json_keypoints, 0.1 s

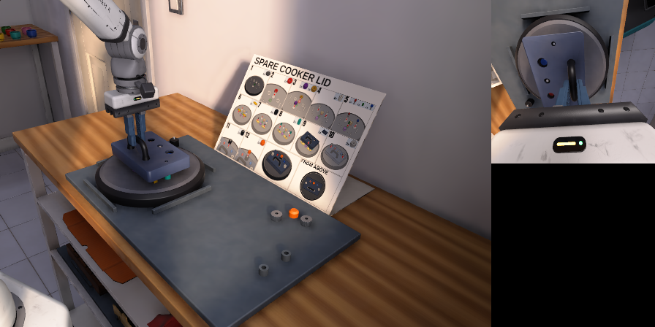R 557 92 134, 0 0 -100, -93 36 0, 13. Base. Camera -113 -517 557, 79 38 -48, 45 -89 3
{"arm": {"points": [557.0, 91.1, 253.5, 572.4, 85.6, 133.5, 541.8, 97.6, 133.6]}, "base": [0.0, 0.0, 0.000]}

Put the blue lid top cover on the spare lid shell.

{"arm": {"points": [555.9, 91.4, 241.3, 565.6, 88.2, 121.3, 547.0, 95.5, 121.3]}, "base": [0.1, 0.0, 0.000]}
